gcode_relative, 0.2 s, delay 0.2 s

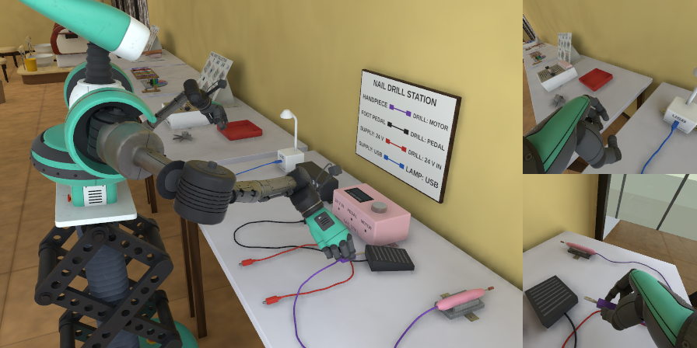R 522 -420 70, 43 0 -90, 0 -100 0, 3, tips 15 32 124, 16 57 125, 6 44 65, -9 41 58, -21 40 52. L 473 346 172, 39 -17 -91, -43 -90 -2, 16, tips 17 -25 106, 17 -69 107, 6 -43 74, -10 -40 66, -22 -39 60. Base. Camera -4 -1155 686, 35 84 -41, 92 -39 -1

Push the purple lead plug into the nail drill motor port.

T1 G91 G1 X14.8 Y41.4 Z-4.4 A0.0 B0.0 C0.0 S0.2
T1 M100 (little) -0.4 1.0 -0.9
T2 G91 G1 X0.0 Y0.0 Z0.0 A0.0 B0.0 C0.0 S16.7
